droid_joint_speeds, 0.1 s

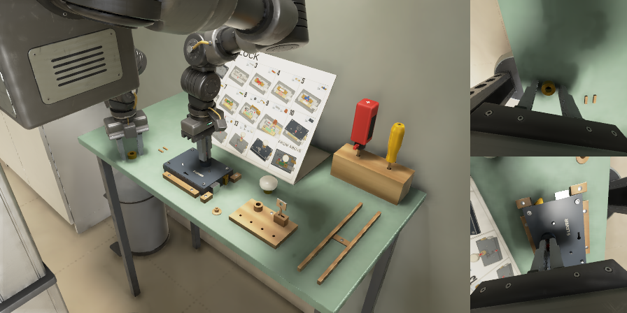R joints 70 -3 -115 84 -64 -17 87, 407 -3 62, 0 1 -100, -100 0 0, 7. L joints 60 30 -117 109 -56 -38 53, 316 214 14, 0 0 -100, 94 -34 0, 41. Torso joints 924. Base. Camera -173 -649 659, 60 56 -57, 68 -74 0

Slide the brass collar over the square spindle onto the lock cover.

[0.00, 0.00, 0.00, 0.01, 0.00, 0.00, 0.01, 1.00, 0.01, -0.04, 0.00, -0.02, -0.06, 0.03, 0.06, 0.62, -0.001, 0.000, 0.000, 0.00]
